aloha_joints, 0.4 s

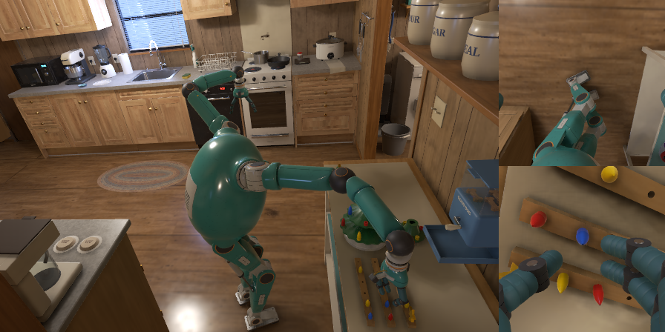R joints 105 61 117 61 78 84 -7, 295 -751 71, 0 0 -100, 1 100 0, 31, tips 0 -24 145, 12 23 146, -12 23 146. L joints 76 146 -54 111 -52 93 -32, 237 525 270, 0 0 -100, 89 -46 0, 126, tips 0 75 145, 12 -74 147, -12 -74 147. Torso joints 435. Base. Camera -233 -1244 1000, 22 82 -53, 94 -32 -12
[1.327, 2.545, -0.947, 1.937, -0.913, 1.624, -0.560, 1.00, 0.000, 0.075, 0.145, 0.012, -0.074, 0.147, -0.012, -0.074, 0.147, 1.836, 1.060, 2.034, 1.069, 1.359, 1.463, -0.118, 0.24, 0.000, -0.024, 0.145, 0.012, 0.023, 0.146, -0.012, 0.023, 0.146, 0.435, 0.000, 0.000, 0.000]

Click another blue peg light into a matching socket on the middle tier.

[1.327, 2.545, -0.948, 1.937, -0.913, 1.624, -0.560, 1.00, 0.000, 0.075, 0.145, 0.012, -0.074, 0.147, -0.012, -0.074, 0.147, 1.783, 1.050, 2.093, 1.070, 1.382, 1.424, -0.121, 0.13, 0.000, -0.016, 0.145, 0.012, 0.017, 0.146, -0.012, 0.016, 0.146, 0.435, 0.000, 0.000, 0.000]
